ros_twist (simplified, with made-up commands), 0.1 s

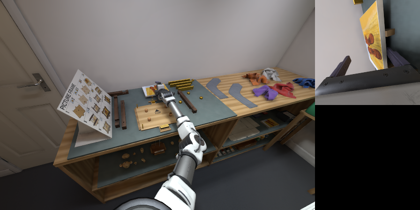R 1041 -268 917, 95 0 -32, -32 0 -95, 104. Base. Camera 251 -25 1431, 74 -23 -64, -30 -96 0

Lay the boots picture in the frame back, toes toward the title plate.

twist: {linear: {x: 0.000, y: 0.000, z: 0.000}, angular: {x: 0.00, y: 0.00, z: 0.00}}
gripper: {position: 0.083}
cmd_vel: {linear: {x: 0.000, y: 0.000}, angular: {z: 0.00}}
